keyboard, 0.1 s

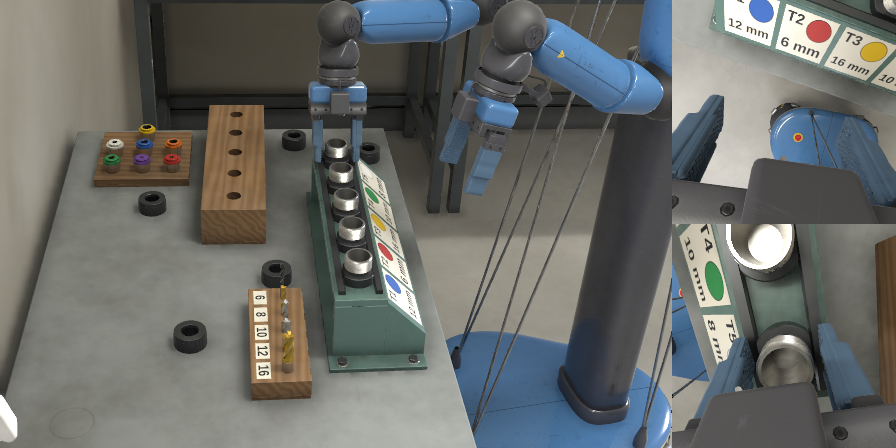R 31 813 1477, 2 97 -25, -100 0 -9, 55. L 213 704 1242, -26 96 -11, -24 5 97, 94. Base. Camera 947, 2 54 84, 100 -4 0

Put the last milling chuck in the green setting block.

R> r5 L> a3 s4
